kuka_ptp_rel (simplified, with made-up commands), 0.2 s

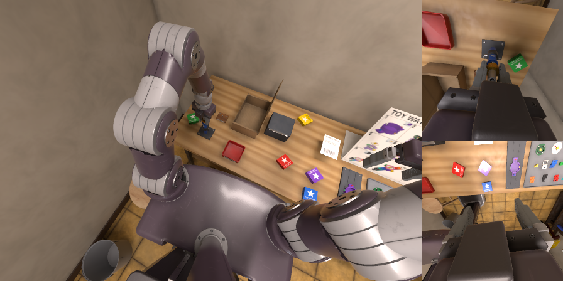R joints 42 2 15 107 0 56 -42, 307 -409 1152, 0 0 -100, 0 -100 0, 94. L joints 3 18 42 97 0 22 167, 402 204 937, 1 0 -100, 19 98 0, 27. Torso joints 776. Base. Head 20 64. Camera 0 21 1630, 40 15 -90, 35 -94 0

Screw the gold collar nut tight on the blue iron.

R: PTP_REL {A1 0.02, A2 -0.05, A3 0.01, A4 0.05, A5 0.01, A6 -0.01, A7 -0.02}
L: PTP_REL {A1 -0.04, A2 0.09, A3 -0.02, A4 -0.08, A5 -0.10, A6 0.03, A7 -2.13}
L: GRIP(0.0)
